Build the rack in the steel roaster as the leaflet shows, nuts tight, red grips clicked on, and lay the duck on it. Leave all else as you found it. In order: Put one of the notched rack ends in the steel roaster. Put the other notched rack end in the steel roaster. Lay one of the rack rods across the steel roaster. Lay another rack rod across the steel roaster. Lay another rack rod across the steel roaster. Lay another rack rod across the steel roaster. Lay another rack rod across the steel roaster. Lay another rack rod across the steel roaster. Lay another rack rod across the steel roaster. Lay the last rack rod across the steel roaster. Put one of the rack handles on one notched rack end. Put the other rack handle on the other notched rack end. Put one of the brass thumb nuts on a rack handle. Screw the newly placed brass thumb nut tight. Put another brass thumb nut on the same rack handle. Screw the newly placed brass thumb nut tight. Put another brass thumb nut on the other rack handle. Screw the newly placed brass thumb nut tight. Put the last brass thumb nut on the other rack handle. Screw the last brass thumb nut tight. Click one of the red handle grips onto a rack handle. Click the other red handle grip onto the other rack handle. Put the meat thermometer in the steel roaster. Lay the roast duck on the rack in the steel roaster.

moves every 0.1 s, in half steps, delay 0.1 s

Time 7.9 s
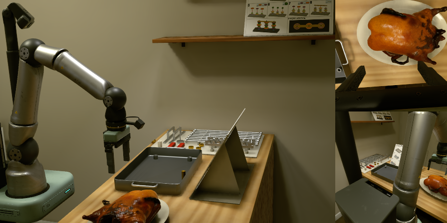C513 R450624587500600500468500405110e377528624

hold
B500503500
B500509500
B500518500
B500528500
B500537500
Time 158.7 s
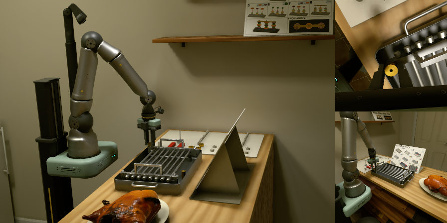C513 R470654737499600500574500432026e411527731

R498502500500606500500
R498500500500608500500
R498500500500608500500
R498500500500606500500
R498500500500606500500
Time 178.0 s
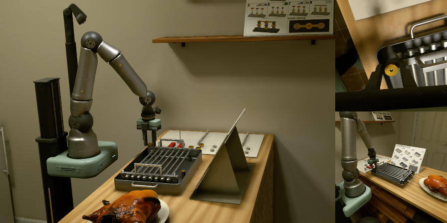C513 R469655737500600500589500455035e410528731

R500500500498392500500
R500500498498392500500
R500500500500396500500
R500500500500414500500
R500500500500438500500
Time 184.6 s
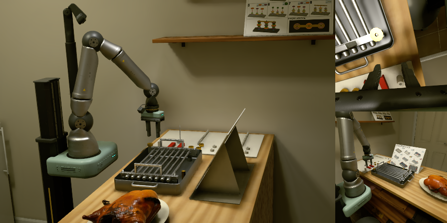C513 R475649757500600500411500546042e410527740

R563516551500432500500
R574516532500432500500e573528501
R574514516500432500500
R574514506500430500500
R577514498500430498500
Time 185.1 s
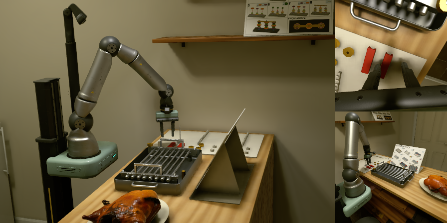C513 R493653767499600500402499481042e429534742

R582514493502432498500
R583512487500436500500
R581512485500440500500
R565512486500454500500
R546508489500468498500
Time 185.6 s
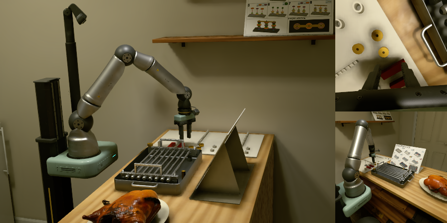C513 R515657764499600500430499428042e447544737

R525502494500484498500
hold
hold
R498502502500500500500
hold
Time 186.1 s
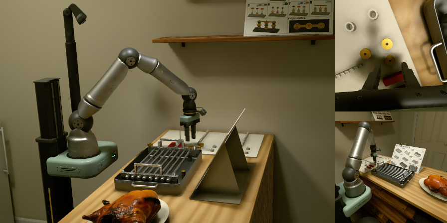C513 R520658763500600500438500421042e451548736

R500500500
R500508500
R502526502
R502538502
R502538502
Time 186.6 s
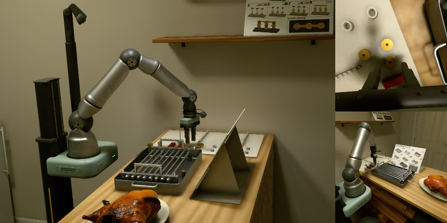C513 R520662764500600500438500421042e452549736

R500534500
R500530500
R500522500
hold
hold
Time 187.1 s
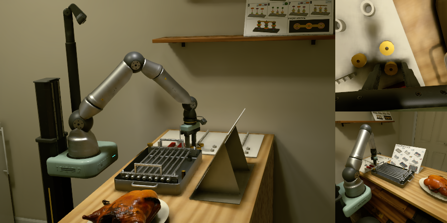C513 R520670764500600500438500421042e456553737

R500498500500500500460
R500500500500500500460
R500500500500500500460
hold
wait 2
R500472498e489488490
